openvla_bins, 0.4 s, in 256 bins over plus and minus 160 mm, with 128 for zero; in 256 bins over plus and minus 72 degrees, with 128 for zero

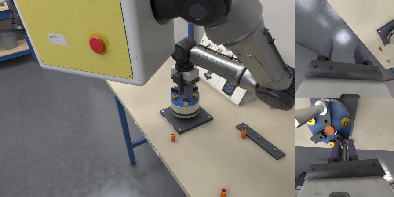R 147 -29 931, 12 81 57, 65 38 -66, 20. L -150 -166 1078, 11 81 58, 88 19 -44, 60. Base. Camera 698, -11 -81 -58

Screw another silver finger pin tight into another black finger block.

128 128 128 119 63 82 53 128 128 128 128 128 128 162 128 128 128
